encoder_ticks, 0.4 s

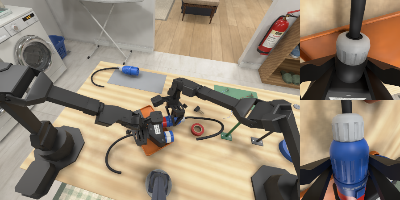R joints 56 45 59 19 91 -60, 279 -22 836, -42 -2 -91, -83 -39 39, 48. L joints 74 8 121 -13 31 17, 194 89 835, 21 -29 -93, 91 40 8, 38. Camera -87 15 1461, 60 12 -79, 20 -98 0
2686,2563,2723,2269,3082,1368,48,2891,2143,3427,1895,2401,2246,38

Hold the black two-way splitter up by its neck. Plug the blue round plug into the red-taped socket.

2696,2621,2578,2247,3213,1361,38,2910,2116,3432,1858,2407,2350,28
